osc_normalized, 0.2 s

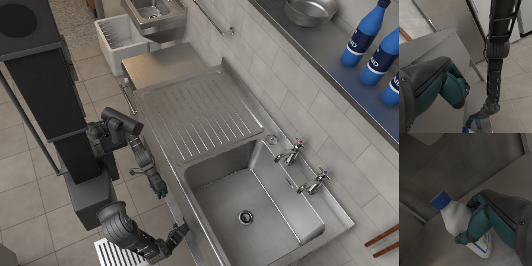R 486 -106 329, 40 85 -35, 91 -42 1, 72, tips 14 4 124, 20 91 125, 3 91 125, -13 86 122. L 284 -96 735, 1 -30 -95, -25 92 -29, 0, tips 21 -44 80, 17 -48 125, 6 -44 75, -10 -40 66. Camera 51 -757 2288, 32 49 -81, 89 -46 7

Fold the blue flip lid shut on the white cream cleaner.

[0.001, 0.002, -0.032, 0.000, 0.000, 0.000, -0.18, 0.000, 0.000, 0.000, 0.000, 0.000, 0.000, 0.000, 0.000, 0.000, 0.000, 0.000, 0.000, 0.000, 0.000, 0.000, 0.000, 0.000, 0.000, 1.00, 0.000, 0.000, 0.000, 0.000, 0.000, 0.000, 0.000, 0.000, 0.000, 0.000, 0.000, 0.000]
